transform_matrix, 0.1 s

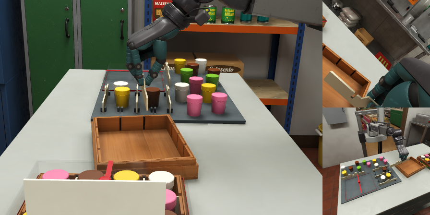R 776 105 1009, 4 -3 -100, 98 20 4, 0, tips 15 40 121, 23 55 121, 7 54 123, -8 29 64, -17 31 56. Base. Camera 713 944 1240, 3 -94 -33, -100 -4 3
matrix: -0.196 0.980 0.043 0.776 0.980 0.197 -0.032 0.105 -0.040 0.036 -0.999 1.009; gripper: 0.000; thumb: 0.015 0.040 0.121; index: 0.023 0.055 0.121; middle: 0.007 0.054 0.123; ring: -0.008 0.029 0.064; little: -0.017 0.031 0.056
base: 0.000 0.000 0.000

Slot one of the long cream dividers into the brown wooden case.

matrix: -0.213 0.976 0.055 0.789 0.976 0.214 -0.027 0.165 -0.039 0.048 -0.998 1.008; thumb: 0.015 0.049 0.118; index: 0.022 0.050 0.120; middle: 0.006 0.048 0.120; ring: -0.008 0.029 0.062; little: -0.016 0.031 0.057
